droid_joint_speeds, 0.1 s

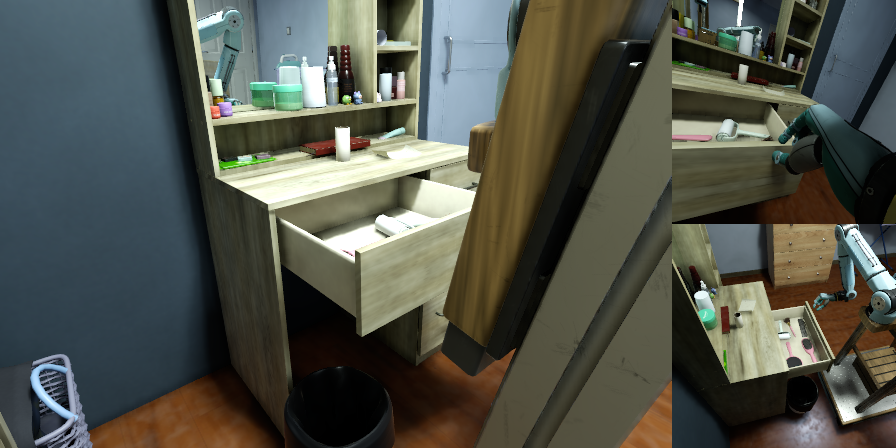R joints 76 63 -14 139 -73 -91 9, 441 -367 753, 64 16 -75, 72 -47 51, 5, tips 15 32 125, 15 61 126, 6 44 74, -10 40 66, -22 39 60. Torso joints 582. Camera 49 384 1002, 75 -55 -37, -60 -80 -4

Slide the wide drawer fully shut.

[0.19, 0.62, 0.21, -0.21, 0.16, -0.27, -0.33, 0.95, 0.000, 0.000, 0.000, 0.000, 0.000, 0.000, 0.000, 0.000, 0.000, 0.000, 0.000, 0.000, 0.000, 0.000, 0.000, 0.000]
